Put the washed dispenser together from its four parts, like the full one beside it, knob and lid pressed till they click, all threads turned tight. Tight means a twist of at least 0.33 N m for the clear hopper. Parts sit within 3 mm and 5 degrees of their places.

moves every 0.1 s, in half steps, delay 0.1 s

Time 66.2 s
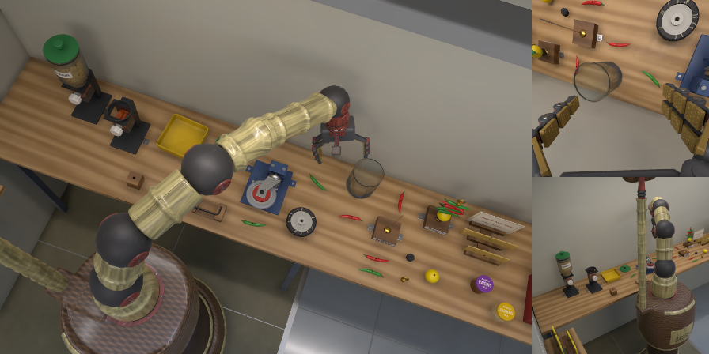C568 R586835406526596493404526511124e491741349

R576520495514514517500
R550516496507508518500
R536508497503506516500
R535508495503508516500
R530524496501506514500
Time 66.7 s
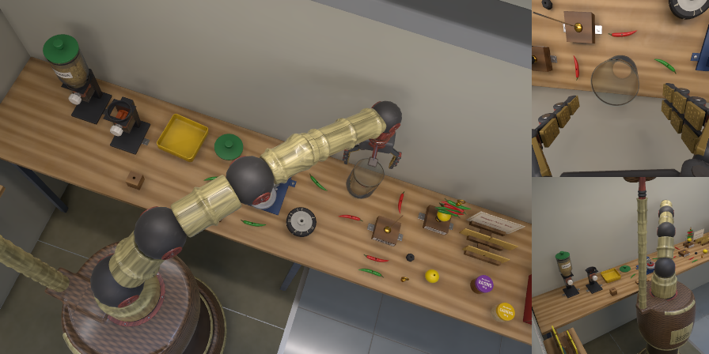C568 R604840405507600499403507523124e511760352

R525548496502504512500
R512548498502504506500
R502522499
hold
R492492496
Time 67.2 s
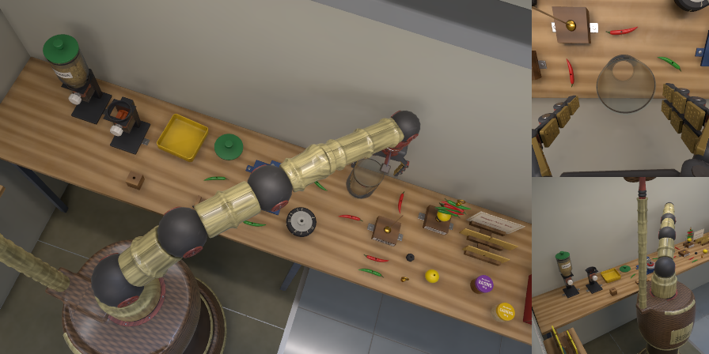C568 R610849404500600500404500527124e517770353

Re510532510
hold
hold
hold
hold
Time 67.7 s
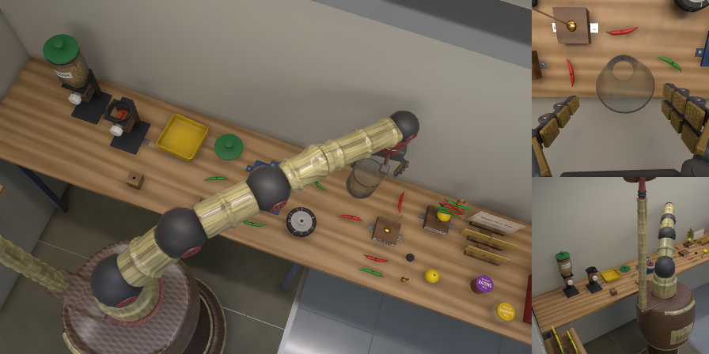C568 R610849404500600500404500527124e518771353

R493494498
R492494499
R490494500
R492494499
hold
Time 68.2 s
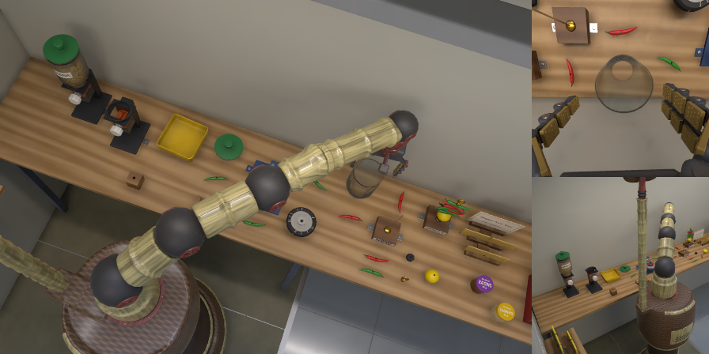C568 R609849405500600501404500527124e517770353

hold
R493514495
R491534495
R489546493
R489544493
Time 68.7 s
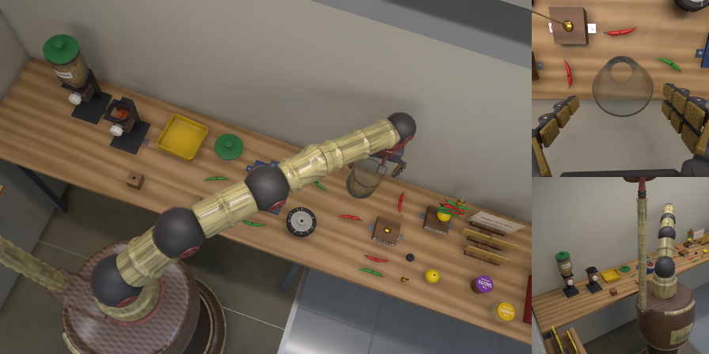C568 R608854404500600500404500527124e517771352

R489540493
R491534495
R495516497500500500500
R495504497
hold
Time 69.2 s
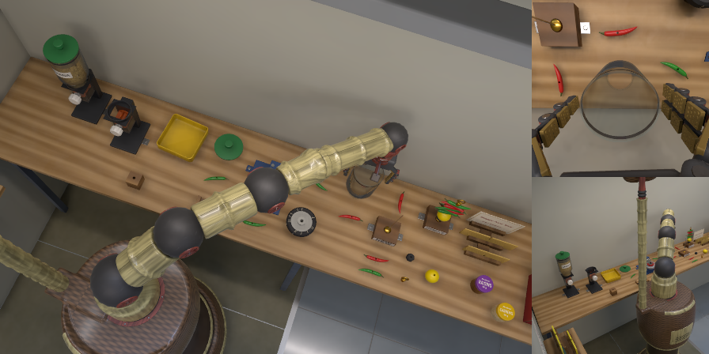C568 R607864403500600500404500527124e517773352

Re508528507
hold
hold
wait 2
R497496500
R499496498
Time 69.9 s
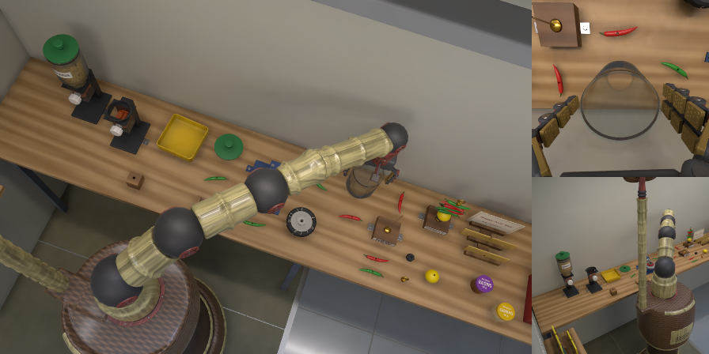C568 R607864403500600500404500527124e516774352

hold
hold
hold
R496496498500500500470
hold
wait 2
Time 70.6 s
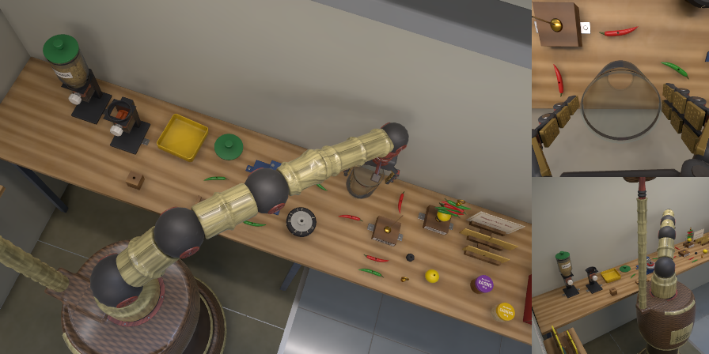C568 R607864403500600500404500527123e517775352

hold
hold
hold
hold
hold
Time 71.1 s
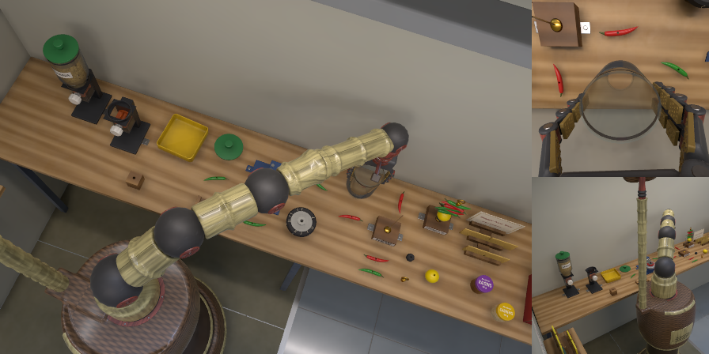C568 R607864403500600500404500527098e517774352

R496496498500500500494
hold
hold
hold
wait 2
R492462499500498500500
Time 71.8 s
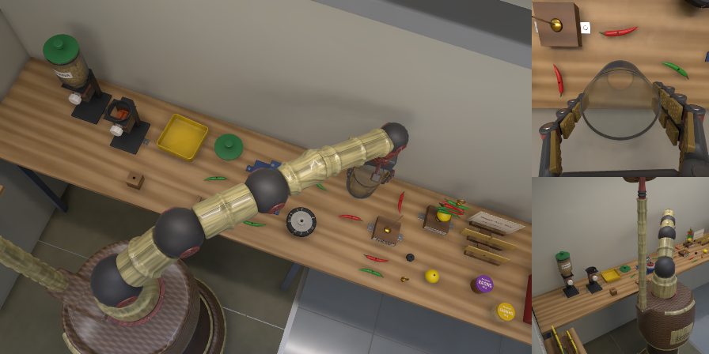C568 R607864403500600500404500527098e517774352

R483428501500494500500
R459408507500486500500
R433414513498476501500
R414430518498470501500
R404446521498464504500
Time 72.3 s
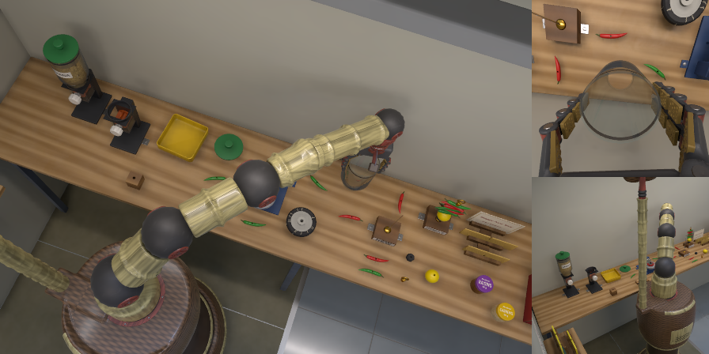C568 R594845406500600500401500510098e506756351

R399460522498462507500
R399462522498460507500
R398464523498460507500
R395464523498458507500
R394466524498458507500
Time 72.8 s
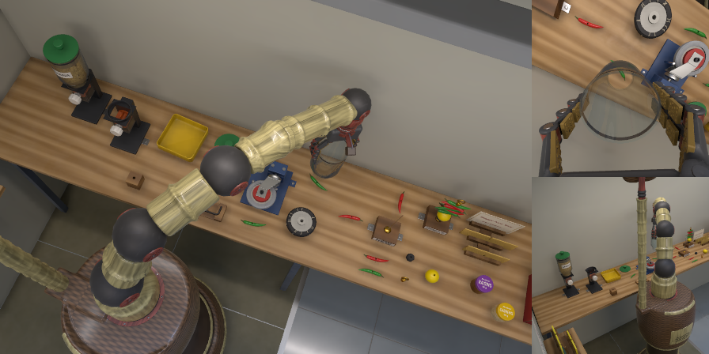C568 R567836412496600497404495473098e490740351

R395468523499458506500
R395470523499456506500
R395470523499456506500
R394472524499456506500
R394474524499454506500
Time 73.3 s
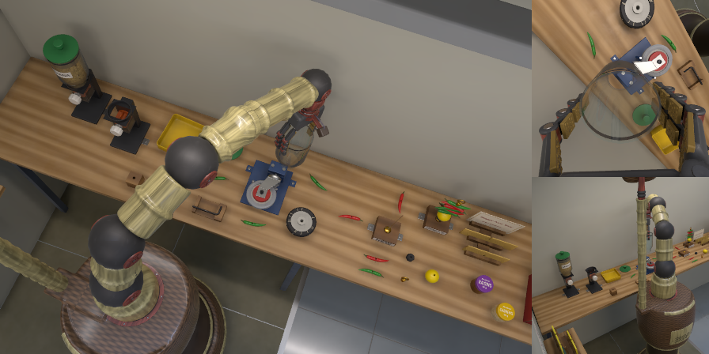C568 R539829418494600494423492437098e473729350

R394476524499452506500
R395476523499452506500
R395476523501452504500
R396476524501452504500
R395478523502452506500
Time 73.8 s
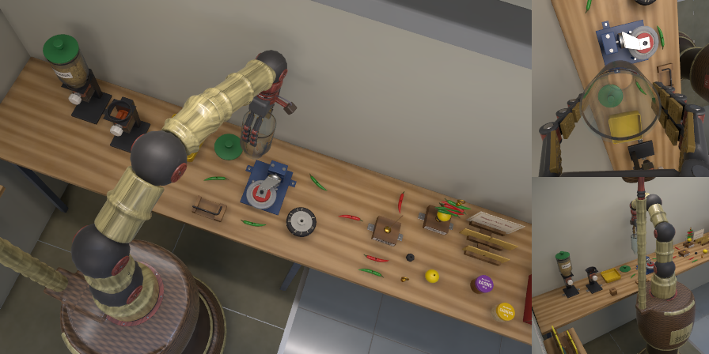C568 R510824425495599491460490409098e458722348

R395480523502452506500
R395480523503452503500
R396480524503450503500
R397480521504450505500
R397480521504450505500
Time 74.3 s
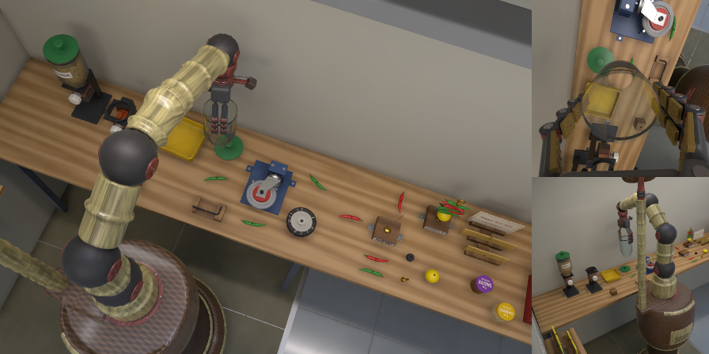C568 R482819432497600491506491401098e446718346

R398480523503448503500
R398482523503448503500
R399482522505450503500
R399480522505450503500
R398480520505448503500
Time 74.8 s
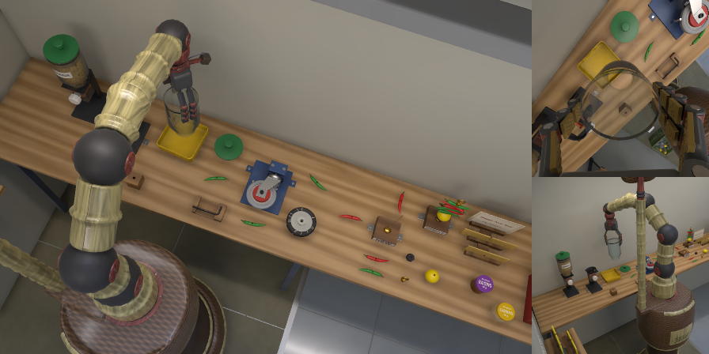C568 R453815438500600493552494415098e435715344

R398480523505448503500
R398480523505450503500
R398480523505450503500
R399480522505450503500
R399478522505452503500
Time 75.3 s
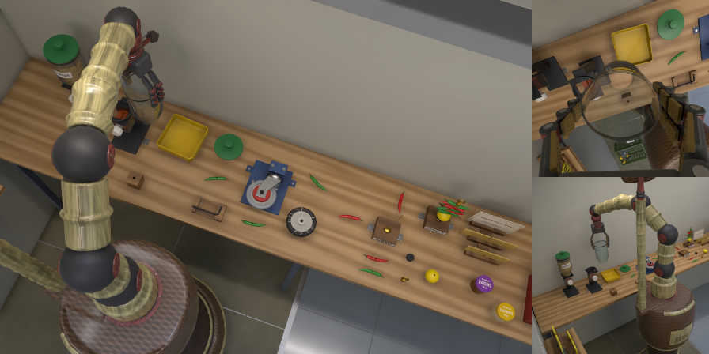C568 R424811445501600497586498450098e427714345

R401478521505452503500
R408482520504456502500
R433508513501468502500
R462530507501482502500
R488526502501492502500
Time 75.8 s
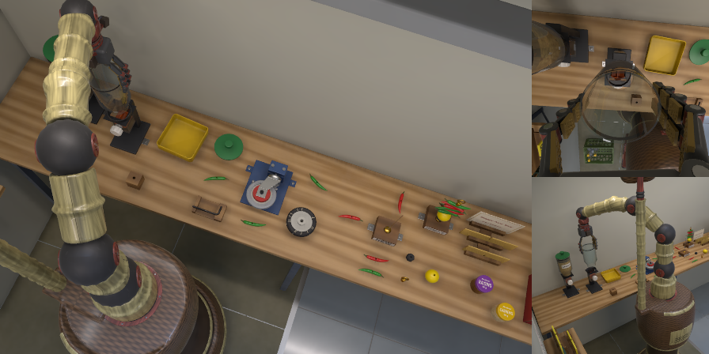C568 R403812450501600500598499482098e420716350

R500506497
R503494495501500502500
hold
R500496497
hold
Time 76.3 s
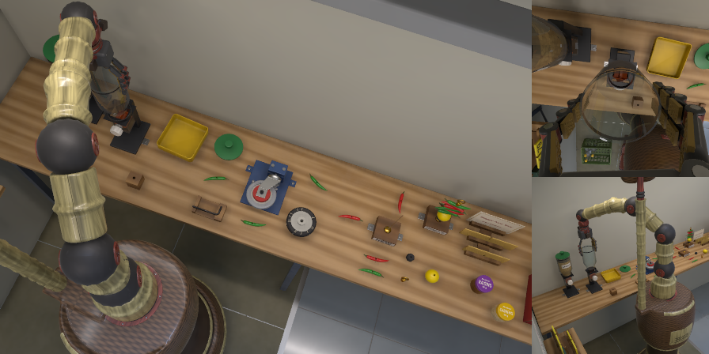C568 R403813450500600500599500483098e420717350

hold
R503496497
R506496495
hold
hold
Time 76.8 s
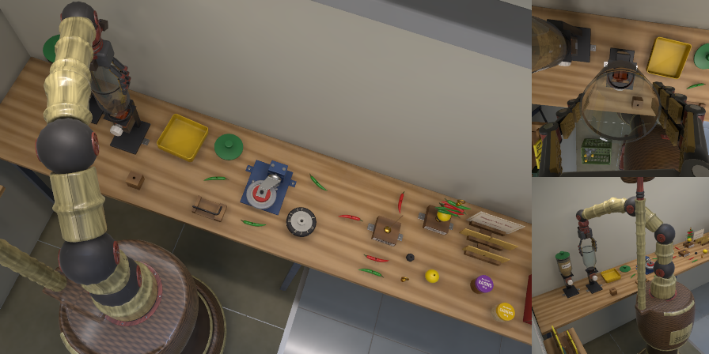C568 R403813450500600500599500483098e420716350

hold
R503504497500494500500
R503512497500488500500
R503514497502490499500
R502512496
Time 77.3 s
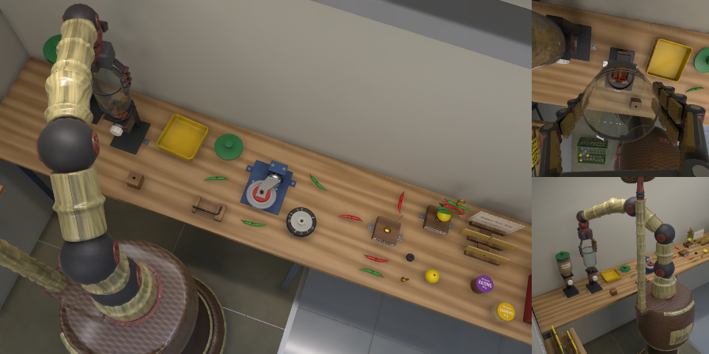C568 R404816451500600500599500489098e420717350

R502510496501498502500
R502510496
R502504496500500500500
hold
hold
